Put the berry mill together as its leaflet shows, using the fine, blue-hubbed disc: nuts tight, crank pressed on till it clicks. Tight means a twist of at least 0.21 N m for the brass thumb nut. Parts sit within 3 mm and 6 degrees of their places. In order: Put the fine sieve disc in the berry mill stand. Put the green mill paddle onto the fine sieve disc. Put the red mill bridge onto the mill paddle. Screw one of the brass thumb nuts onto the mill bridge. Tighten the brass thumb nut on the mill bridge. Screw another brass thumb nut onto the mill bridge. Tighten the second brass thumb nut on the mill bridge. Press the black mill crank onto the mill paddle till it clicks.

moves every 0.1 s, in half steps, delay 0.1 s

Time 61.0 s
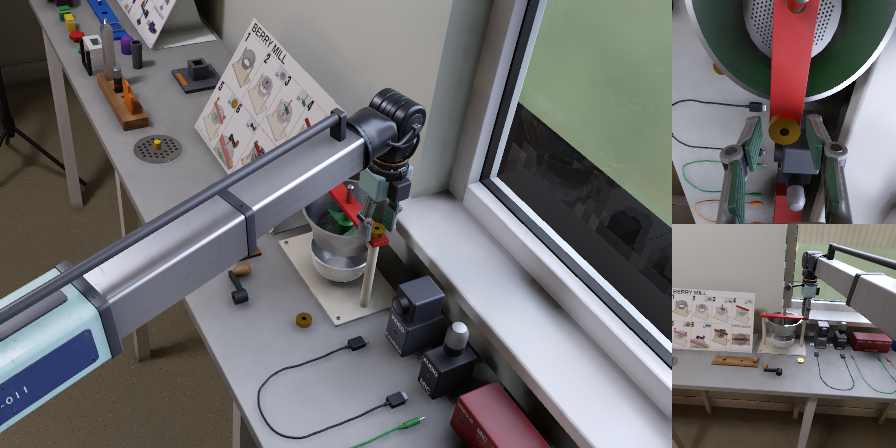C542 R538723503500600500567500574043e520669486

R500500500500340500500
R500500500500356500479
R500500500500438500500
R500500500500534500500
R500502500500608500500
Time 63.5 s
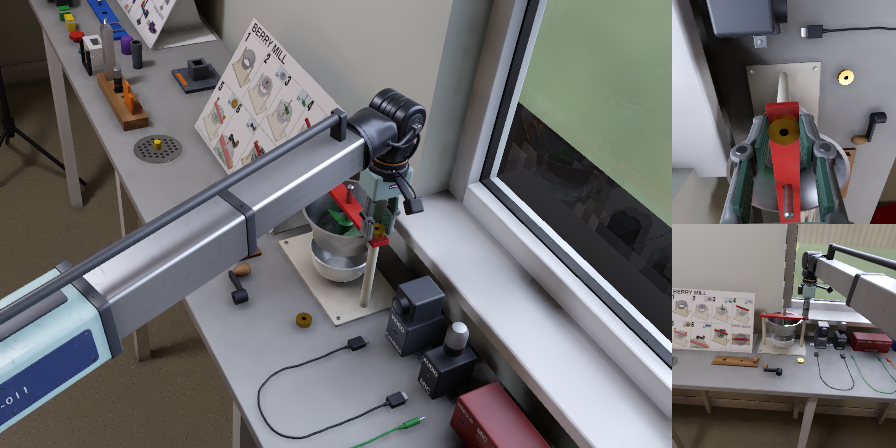C542 R538723503500600500403500476029e520669486

R498502500502652500500
R500502500502610500500
R500502500500562500500
R500502500500526500500
hold
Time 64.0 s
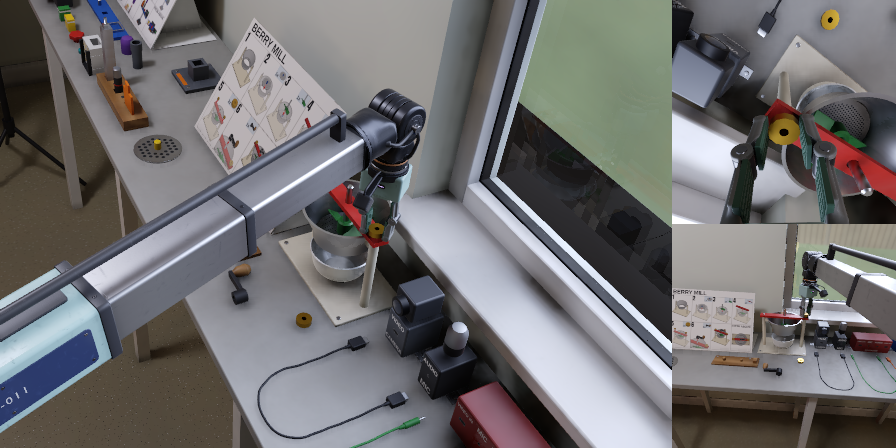C542 R538723503500600500410500544029e520669485

hold
hold
hold
R500502500500500500513
hold
hold
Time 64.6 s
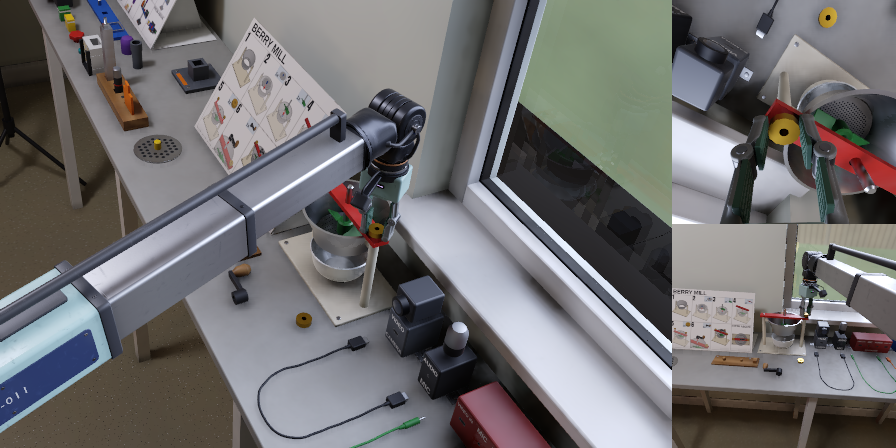C542 R538724503500600500411500546039e520669485

hold
R500498500500472500500
R500498500500426500500
R500500500500382500500
R500500500500356500500
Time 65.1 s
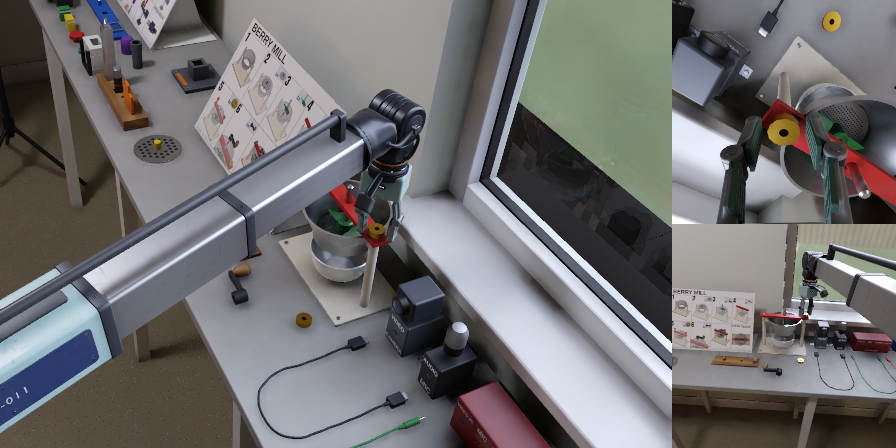C542 R538723503500600500403500525042e520669485

R500500500500344500500
R500500500500340500500
R500500500500340500500
R500500500500340500500
R500500500500340500500
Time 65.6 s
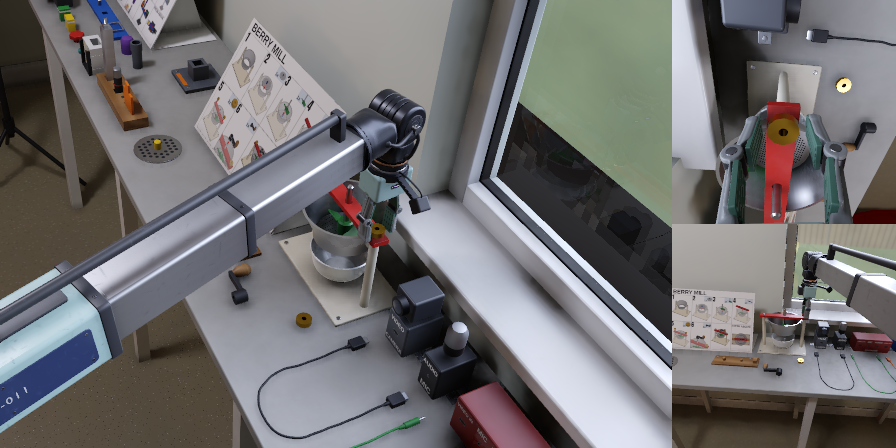C542 R538723503500600500433500426042e520669485

R500500500500340500500
R500500500500340500500
R500500500500340500500
R500500500500340500500
R500500500500340500500
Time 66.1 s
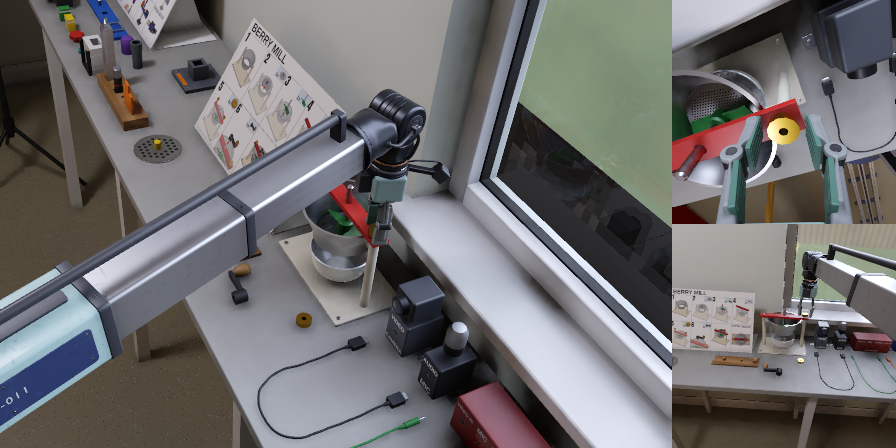C542 R538723503500600500537500407042e520669485

R500500500500340500500
R500500500500338500500
R500500500500338500500
R500500502500340498500
R500500502500340498500
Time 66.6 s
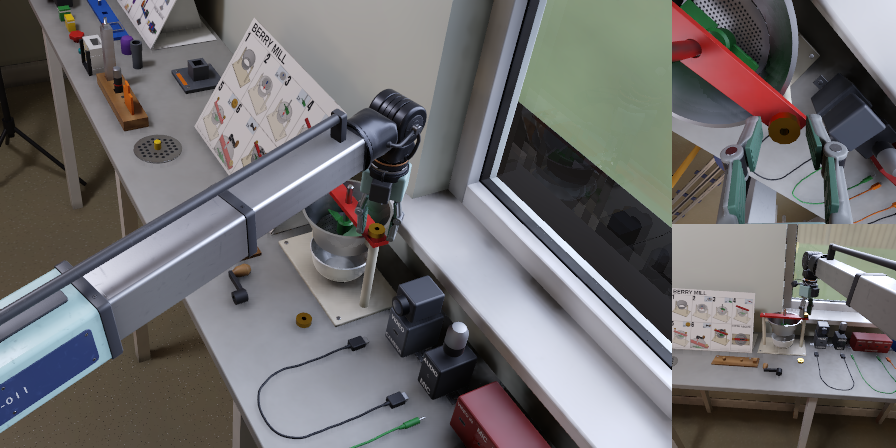C542 R538723503500600500600500493042e521669485

R500500500500340500500
R500500500500340500500
R500500500500340500500
R500500500500340500500
R500500500500340500500
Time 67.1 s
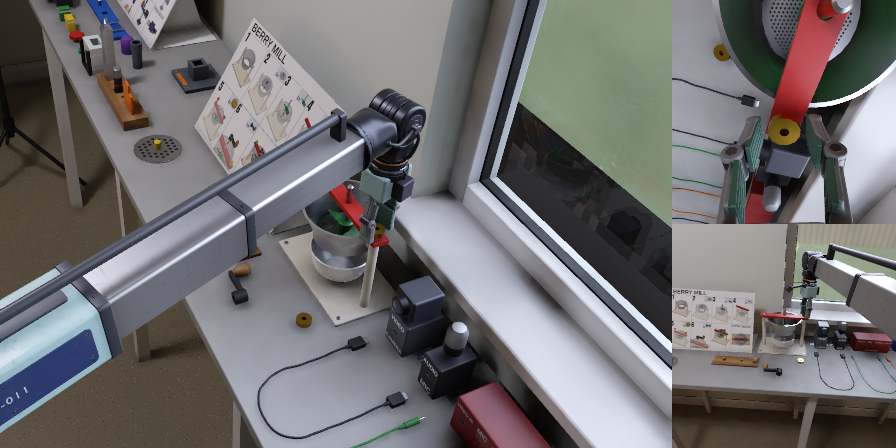C542 R538723503500600500550500587042e520669486

R500500500500366500500
R500500500500414500500
R500500500500458500500
hold
hold
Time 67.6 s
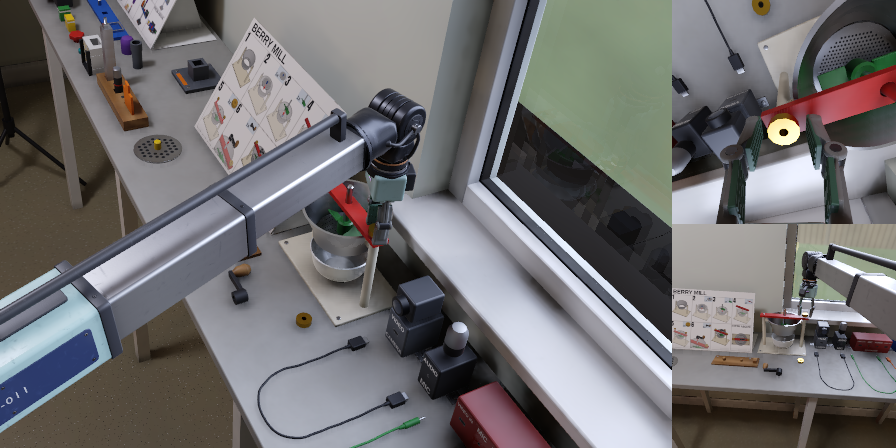C542 R538723503500600500482500598042e520669486

hold
hold
R500500500500500500460
R500500500500500500460
R500500500500500500460
hold
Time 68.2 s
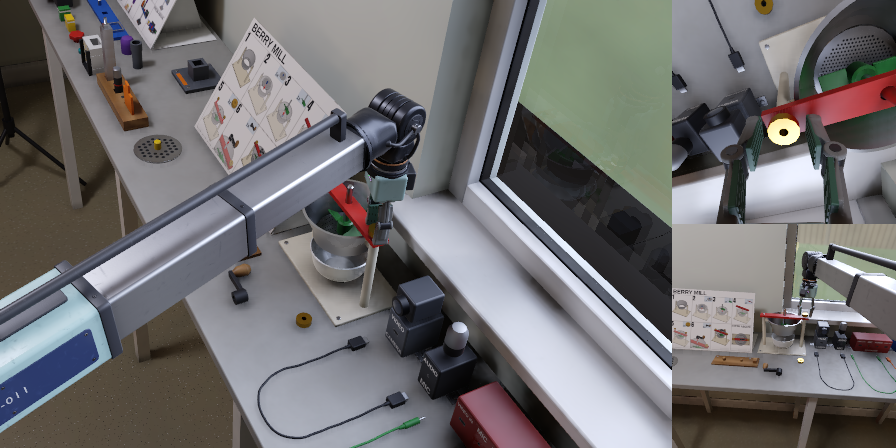C542 R538723503500600500481500598029e520669486

R500500500500500500471
hold
R500500500500508500500
R500500500500548500500
R500500500500594500500
R500502500500630500500
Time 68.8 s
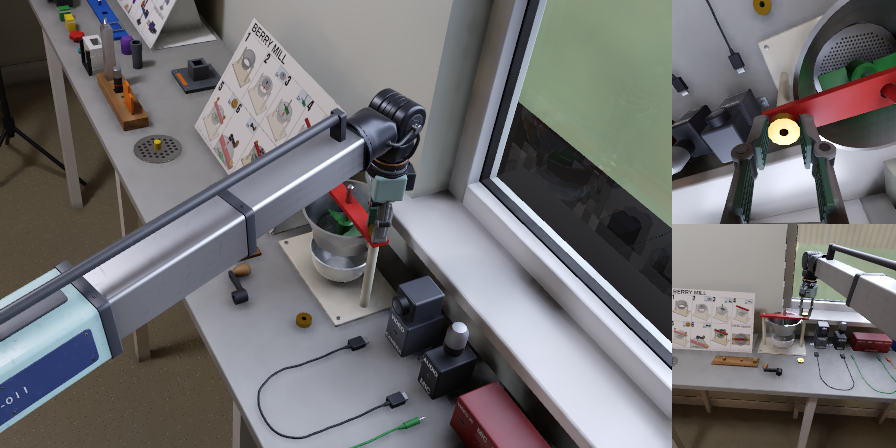C542 R538723503500600500494500600028e520669486

R500502500500646500500
R500502500500650500500
R500502500500652500500
R500502500500654500500
R500502500500654500500
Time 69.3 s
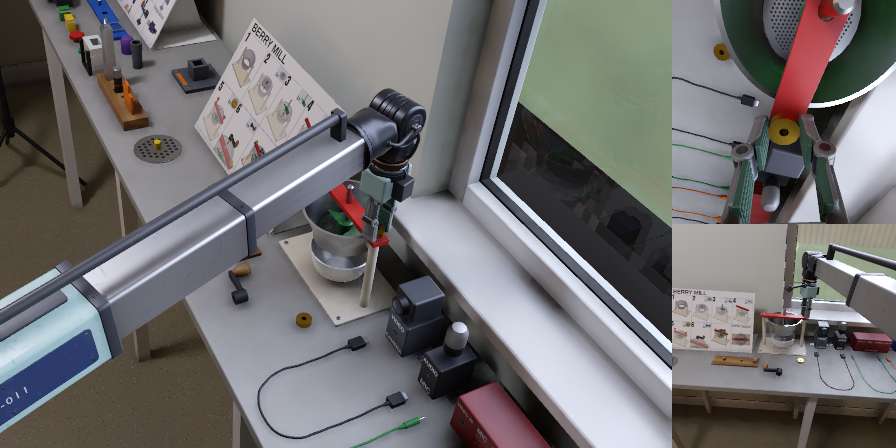C542 R538723503500600500581500558028e521669486

R500502500500654500500
R500502500500654500500
R500502498500654500500
R500502498500656500500
R500502498500656500500
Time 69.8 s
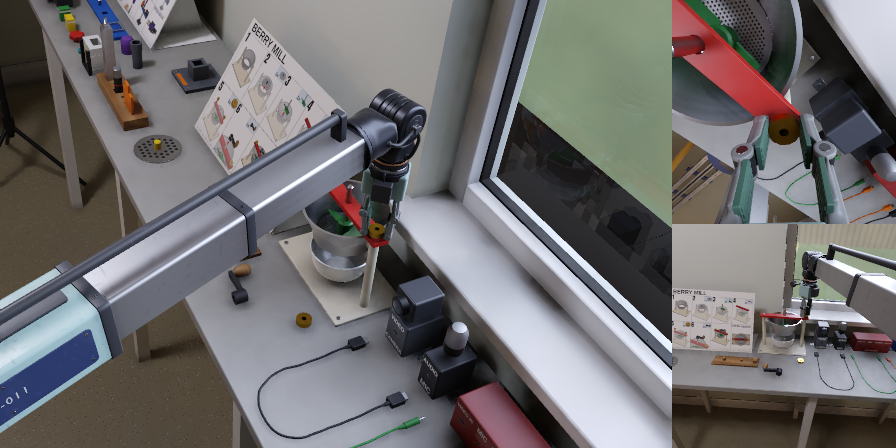C542 R538723503500600500590500456028e521669486

R498502500500654500500
R498502500500654500500
R498502500500654500500
R498502500500654500500
R498502500500654500500
